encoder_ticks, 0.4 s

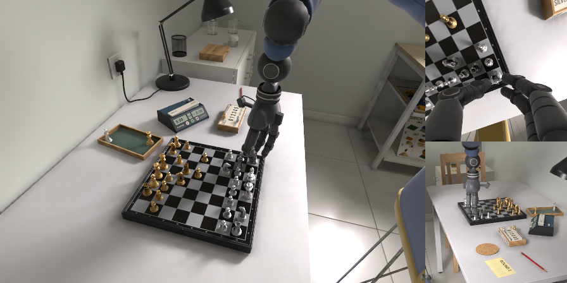R joints 120 46 -125 141 -67 4 -70, 502 -232 64, 0 -1 -100, -35 -94 1, 20, tips 0 -22 177, 15 20 178, -15 21 178. Torso joints 537. Camera 442 338 532, 26 -74 -62, -93 -36 4
3417,2566,622,3649,1288,2091,1250,20,0,-22,177,15,20,178,-15,21,178,537

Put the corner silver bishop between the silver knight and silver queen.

3410,2566,620,3649,1290,2080,1249,17,0,-20,178,15,18,179,-15,19,178,537
